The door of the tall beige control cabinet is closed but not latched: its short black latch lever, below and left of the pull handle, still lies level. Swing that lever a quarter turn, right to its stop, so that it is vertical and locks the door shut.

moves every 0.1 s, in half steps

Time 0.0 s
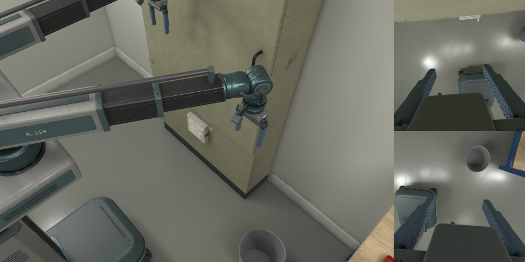C553 R537718405500600500567500426080e513655400 L457718557500600500567500426080e437655540

R498496499 L498496499
R498498499 L498498499
R498502499 L498502499
R498510499e500514500 L498510499e500514500
R498518499e500522500 L498518499e500522500
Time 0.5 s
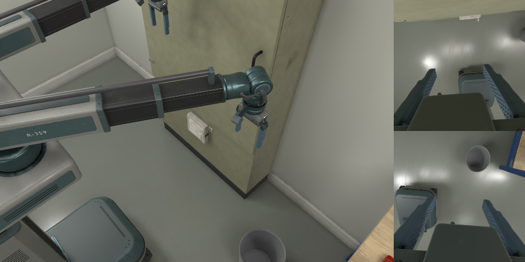C553 R537718405500600500567500426080e513656400 L457718557500600500567500426080e437656541

R498524499e500528500 L498524499e500528500
R496530499e500534500 L498530499e500534500
R496538499e500540500 L496538499e500540500
R498544499e500546500 L496544499e500546500
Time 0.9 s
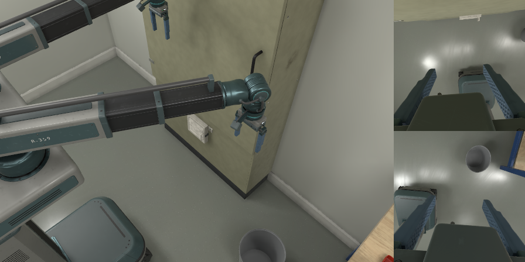C553 R537726405500600500567500426080e513663400 L457726557500600500567500426080e437663540

R498548499e502546501 L498548499e500546500
R498554499e500546500 L498554499e501546503
R498556499e500546500 L498556499e502546501
R498556499e500546500 L498556499e500546500
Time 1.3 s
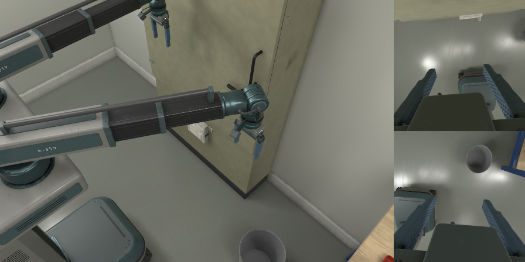C553 R537736405500600500567500426080e513673400 L457736557500600500567500426080e437673540

R498556499e500546500 L498556499e501546503
R498554499e500546500 L498554499e500546500
R498556499e499546502 L498556499e500546500
R496556499e499546502 L498556499e500546500
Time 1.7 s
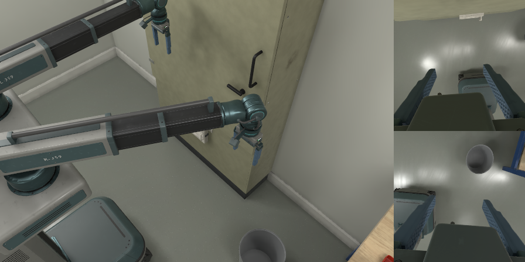C553 R537745405500600500567500426080e513683400 L457745557500600500567500426080e437683540

R496556499e499546502 L498556499e500546500
R498556499e500546500 L498556499e500546500
R498556499e502546501 L498556499e499546502
R498556499e502546501 L498558499e499546502
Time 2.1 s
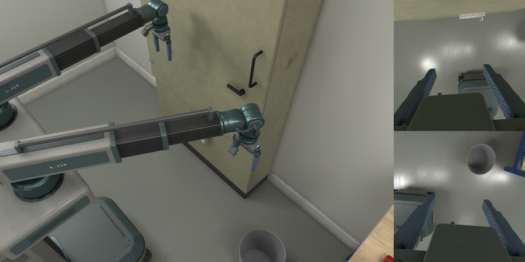C553 R537756405500600500567500426080e513693400 L457756557500600500567499426080e437693540

R498558499e500546500 L496558499e499546502
R498554499e501546503 L496554499e500546500
R498556499e499546502 L498556499e499546502
R498556499e499546502 L497556501e501546503
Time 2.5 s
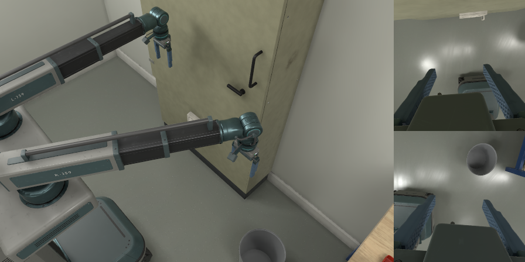C553 R537766404500600500567500426080e513703400 L457766557500600500567500426080e437703540

R497556501e499546502 L498556499e501546503
R498558499e500546500 L498558499e500546500
R498554499e500546500 L498554499e502546501
R498554499e500546500 L498554499e502546501
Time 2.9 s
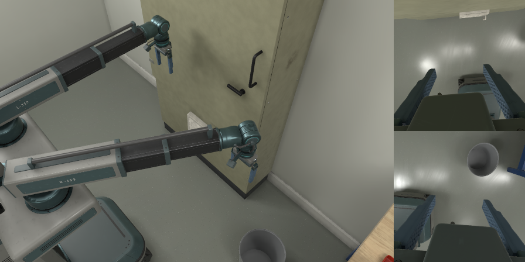C553 R537776404500600500567500426080e513713400 L457776557500600500567500426080e437713540

R498554499e500546500 L498554499e500546500
R498558499e500546500 L498558499e502546501
R498556499e500546500 L498556499e502546501
R498556499e500546500 L498556499e502546501
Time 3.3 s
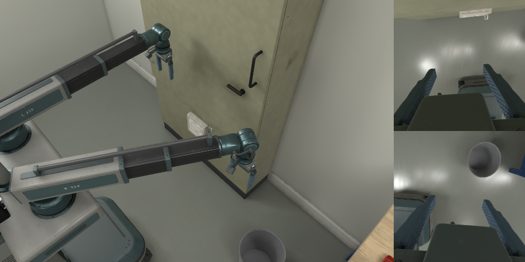C553 R537786405500600500567500426080e513723400 L457786557500600500567500426080e437723540

R498556499e500546500 L498556499e502546501
R498556499e500546500 L498556499e502546501
R498556499e500546500 L498556499e502546501
R498554499e500546500 L498554499e502546501
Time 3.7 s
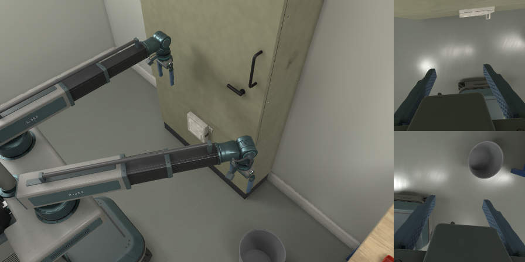C553 R537795405500600500567500426080e513733400 L457795557500600500567500426080e437733540

R498556499e500546500 L498556499e501546503
R498556499e500546500 L500556500e501546503
R498556499e500546500 L500556500e501546503
R498554499e502546501 L498554499e500546500
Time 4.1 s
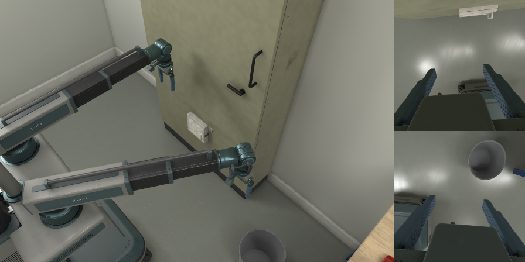C553 R537806404500600500567500426080e513743400 L457806557500600500567499426080e437743541

R498550499e502546501 L498550499e500546500
R500544500e502546501 L498544499e500546500
R500536500e502538501 L498536499e500538500
R498524499e499528502 L498524499e500528500
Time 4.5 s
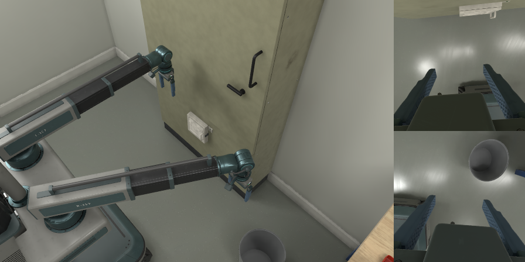C553 R537816405500600500567500426080e513752400 L457816557500600500567500426080e437752540

R498512499e499516502 L498512499e499516502
R498504499e499508502 L498504499e499508502
hold
hold
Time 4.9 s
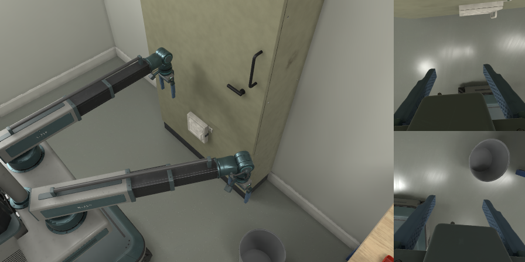C553 R537818404500600499567500426080e513755400 L457818557500600500567499426080e437755540

R489496526508506501500
R479496554516512501497
R470492581523516501500
R468490595529520501500
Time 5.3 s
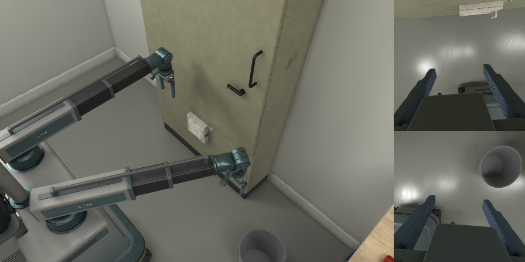C553 R534817414499600509562508422080e510755403 L457818557500600500567500426080e437755540

R468486601531522502500
R468480601533522503500
R470476600534522501500
R474472597534522501496
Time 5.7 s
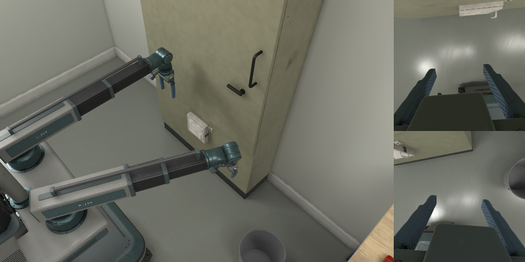C553 R528815435502595531549526417077e503755409 L457818557500600500567500426080e437755540

R474470595533522503500
R478466590533520503500
R479462588533522503500
R482460583533522503500
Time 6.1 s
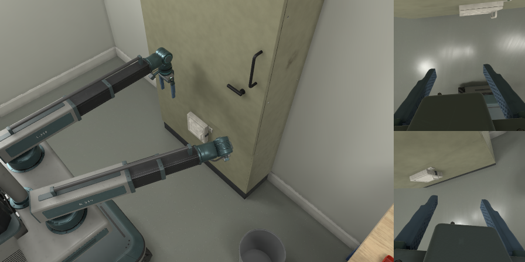C553 R523809455507586551535546418073e496755415 L457818557500600500567500426080e437755540

R484458579531522502500
R487454576534522501496
R489450570534522501500
R490448566534522501495
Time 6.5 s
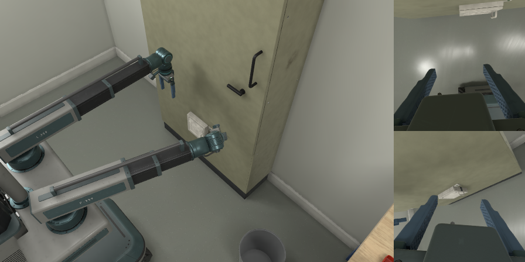C553 R521799473517570569520567428073e488755419 L457818557500600500567500426080e437755540

R490448560531522502500
R491446556531522502497
R493442551534522501500
R495440547534522501500
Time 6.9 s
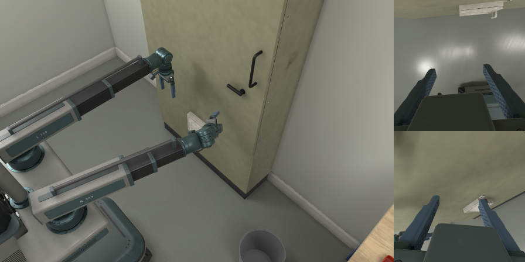C553 R520788484528553580509581443067e481755423 L457818557500600500567500426080e437755540

R497440541534522501500
R496440537533520503500
R496440530533522503500
R498438525532522500496
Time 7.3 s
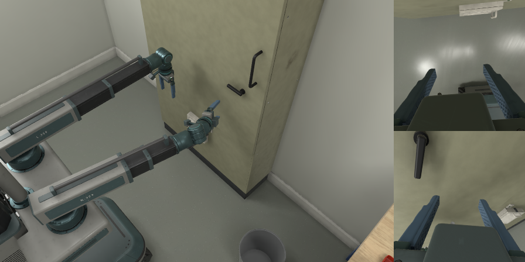C553 R519779491538538584500591459067e473755426 L457818557500600500567500426080e437755540

R497438520532522500500
R498440512532522500495
R498446506529520501500
R497454501525516502500
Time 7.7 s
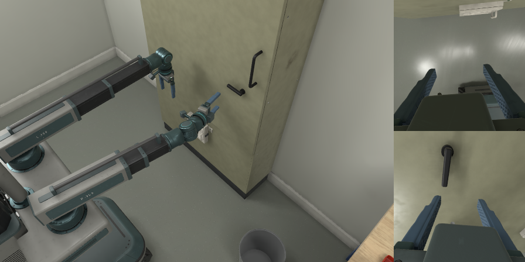C553 R519767494552519583495598480062e466755429 L457818557500600500567500426080e437755540

R497464501519512500500
R498474499513508500500
R498484499506504500500
R498492499503502499500
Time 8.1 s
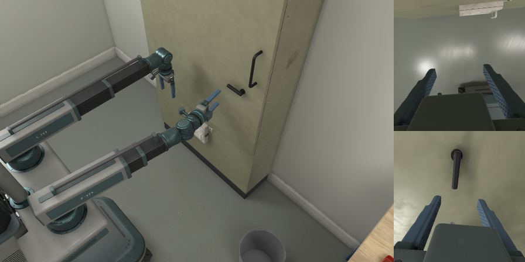C553 R519762494557512581493599491062e463755430 L457818557500600500567499426080e437755540

hold
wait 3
R498496499
R499494497
hold
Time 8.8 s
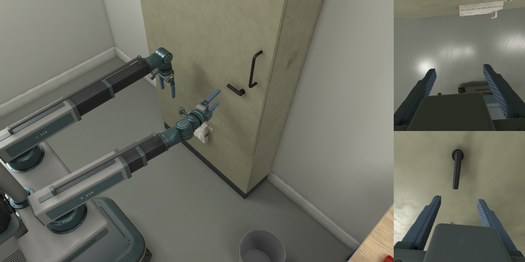C553 R519762494557511581494599491062e462755430 L457818557500600500567499426080e437755540

hold
hold
R513498519499500497492
R527498539497500497484
R545498555
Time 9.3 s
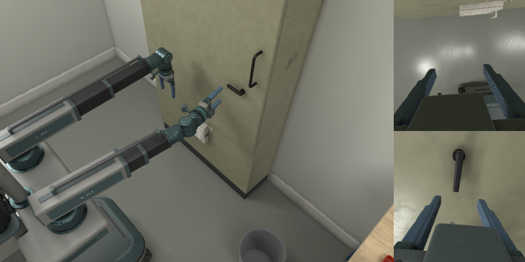C553 R523762500557511581495599489062e465755433 L457818557500600500567499426080e437755540

R551496555499498497476
R548496550
R538496538499500497475
R525496525
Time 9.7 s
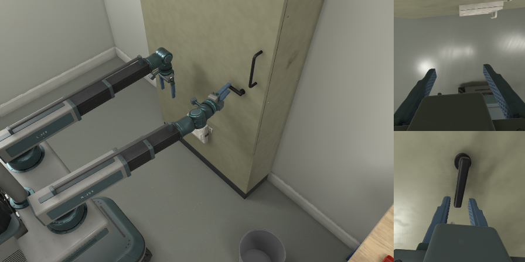C553 R532762509557511582496599489030e476755443 L457818557500600500567499426080e437755540

R518496517
R508496507
hold
R499496497500500500470
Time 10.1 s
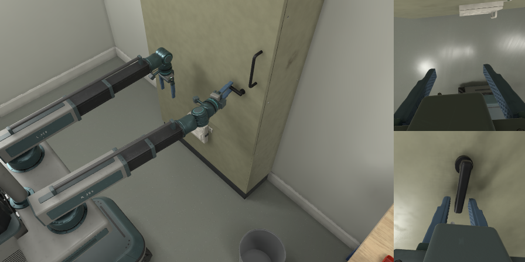C553 R534762511557511581497599488024e478755446 L457818557500600500567499426080e437755540

hold
hold
R498496499500500500500
hold
hold
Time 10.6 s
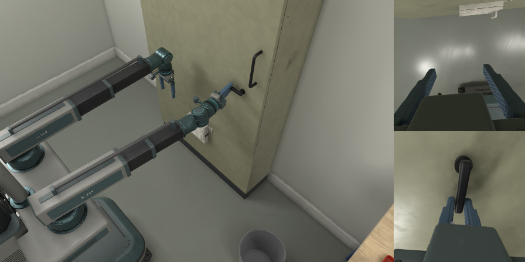C553 R534762511557511582496599489016e478755445 L457818557500600500567500426080e437755540

R498500499492500493500
R499506497484498486500
R501512498475496479500
R501516496472494476500
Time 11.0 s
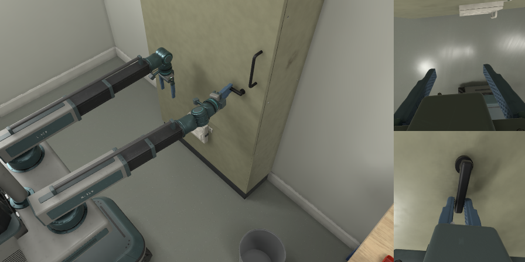C553 R534764511557514581505598479016e478755446 L457818557500600500567499426080e437755540

R503516497469494473500
R504516495470494471500
R506516494470494471500
R506516494467496472500
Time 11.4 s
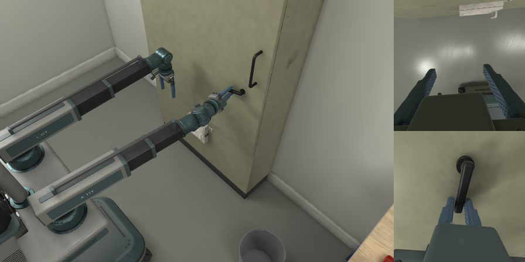C553 R535768510557520579523589461017e478755446 L457818557500600500567499426080e437755540

R507514492469496473500
R508514490469496473500
R510514489467494472500 L498496499
R510512489468494470500
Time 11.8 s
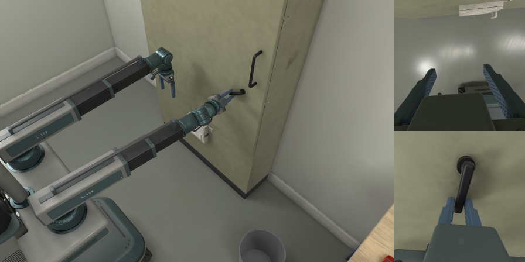C553 R536771508559525577540573445017e479755446 L457818557500600500567499426080e437755540

R511510487470496471500
R511508487469496473500
R513508486469496473500
R514506484470496471500
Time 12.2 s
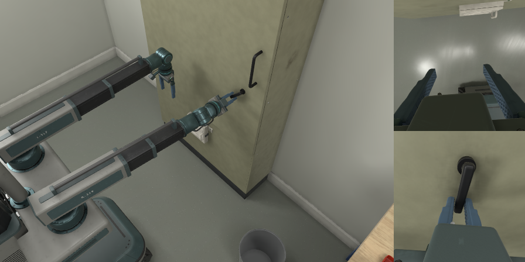C553 R538774507561529574552556435017e479755446 L457818557500600500567499426080e437755540

R514504484470498471500
R514502484470498471500
R514500484470498471500 L498494499
R514498484470498471500
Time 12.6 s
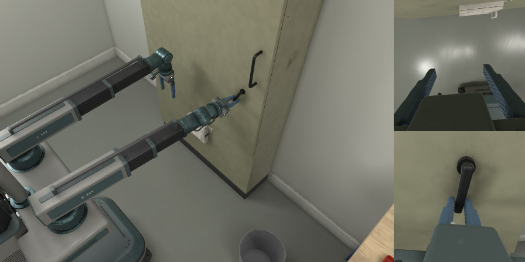C553 R541776503565533568563528427016e479755446 L457818557500600500567500426080e437755540

R514496484470498469500
R514492484470496469500
R513490486475498473500
R510490489479498476500
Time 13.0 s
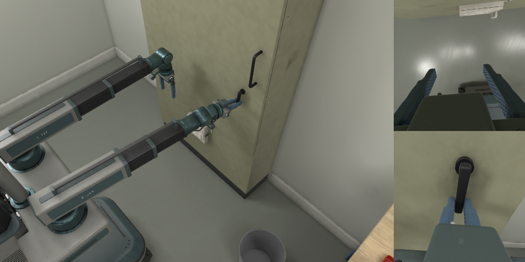C553 R543777500568534564567505426014e480755446 L457818557500600500567500426080e437755540

R506488494483500482500 L498494499
R503488497488498485500
R501488498493500489500
hold
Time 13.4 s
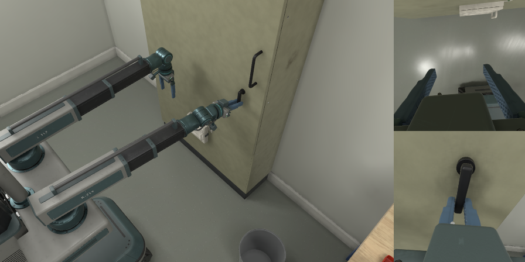C553 R544777499570534562568493427015e480755446 L457818557500600500567500426080e437755541

hold
R500488500
R500488500499500496510
R498490499501500498507
R496492499501502498513
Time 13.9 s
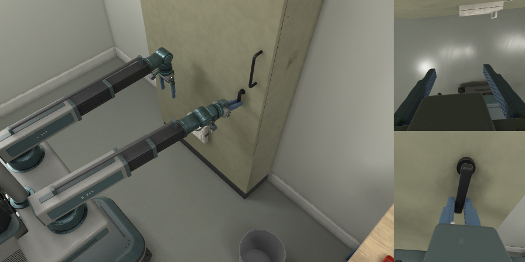C553 R544777499570534563568493427015e480755446 L457818557500600500567500426080e437755540

R496494499
R496496499498500499500
hold
hold
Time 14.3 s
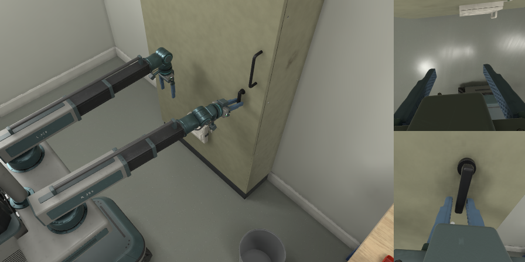C553 R544776500570534562568493427028e479755446 L457818557500600500567499426080e437755541

hold
R497496497500500500512
R487496487
R474496476500500500510
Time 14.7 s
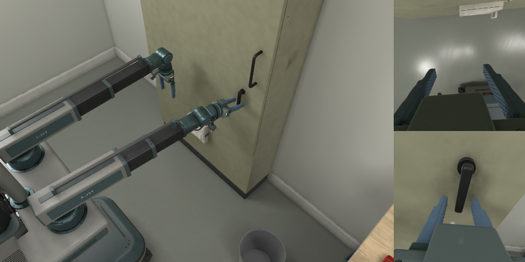C553 R543776499570534562568493427040e479755446 L457818557500600500567499426080e437755541

R457496460
R445496450
R441496444
R442496447
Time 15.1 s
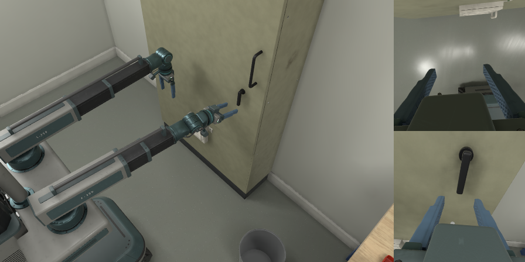C553 R533776489570534562568493427050e468755437 L457818557500600500567499426080e437755541

R452496456
R464496469
R482496483
hold
